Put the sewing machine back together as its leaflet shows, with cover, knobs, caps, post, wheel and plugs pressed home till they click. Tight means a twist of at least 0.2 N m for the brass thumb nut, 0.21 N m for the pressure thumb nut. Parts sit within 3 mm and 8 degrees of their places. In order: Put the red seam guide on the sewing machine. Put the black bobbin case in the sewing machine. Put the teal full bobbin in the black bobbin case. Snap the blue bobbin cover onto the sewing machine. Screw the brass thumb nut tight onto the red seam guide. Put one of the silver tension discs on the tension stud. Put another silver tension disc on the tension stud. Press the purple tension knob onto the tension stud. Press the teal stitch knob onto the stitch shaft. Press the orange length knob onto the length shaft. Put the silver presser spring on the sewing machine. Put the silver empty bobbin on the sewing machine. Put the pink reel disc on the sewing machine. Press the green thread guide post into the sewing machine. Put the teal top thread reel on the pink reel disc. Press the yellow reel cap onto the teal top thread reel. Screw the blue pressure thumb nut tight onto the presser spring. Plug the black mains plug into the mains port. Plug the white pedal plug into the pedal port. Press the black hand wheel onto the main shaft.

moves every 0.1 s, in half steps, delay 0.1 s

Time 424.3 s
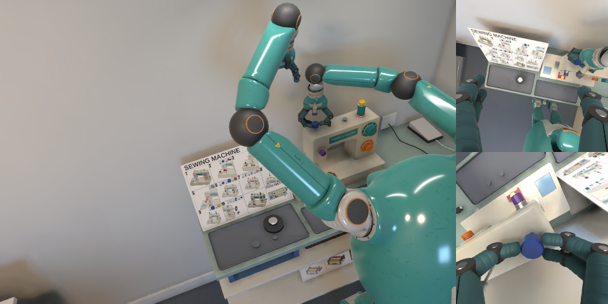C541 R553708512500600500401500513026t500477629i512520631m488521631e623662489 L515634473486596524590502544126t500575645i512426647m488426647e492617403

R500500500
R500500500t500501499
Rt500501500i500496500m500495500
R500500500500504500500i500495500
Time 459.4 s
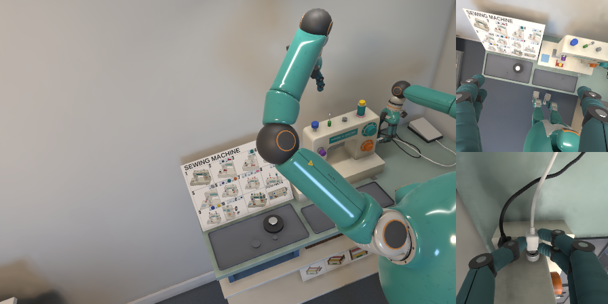C541 R630754532473595487533497406012t500486645i512515646m488515646e685696476 L530634455486596524590502544126t500575645i512426647m488426647e507617386

R502502500t500520490i500483493m500483493
hold
hold
hold
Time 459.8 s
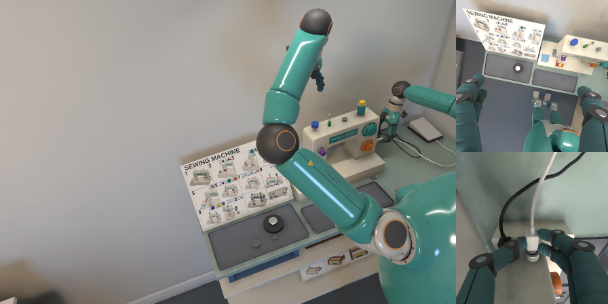C541 R630754532473595487533497406012t500486645i512515646m488515646e685696476 L529634455486596524590502544126t500575645i512426647m488426647e507617386

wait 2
Rt500516492i500486494m500486494
Rt500516493
R498498500
hold
R496500499
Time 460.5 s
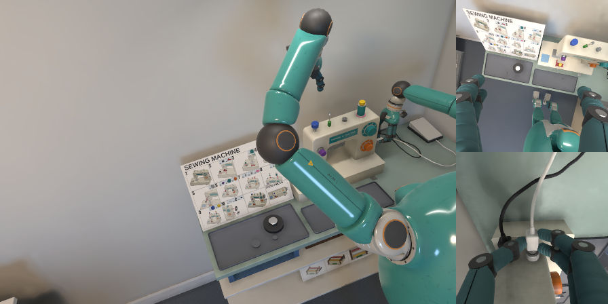C541 R630754532473595487533497406012t500485645i512515646m488515646e685696476 L530634455486596524590502544126t500575645i512426647m488426647e507617386

R492502498m500486495
R490500498
R488500497t500519491i500484493m500484494
R488502497t500521489i500482492m500482492
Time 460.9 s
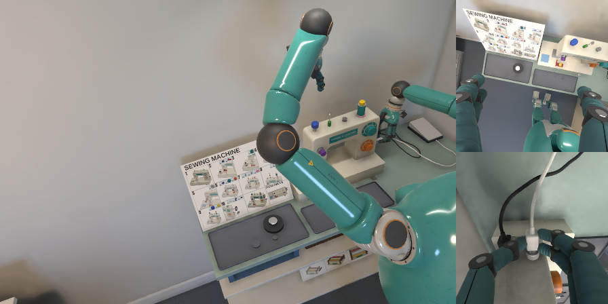C541 R629754532473596488533497406012t500486645i512515646m488515646e685696476 L530634455486596524590502544126t500575645i512426647m488426647e507617386

R500500500500500500500t500524488i500480491m500480491
Rt500523488
hold
hold
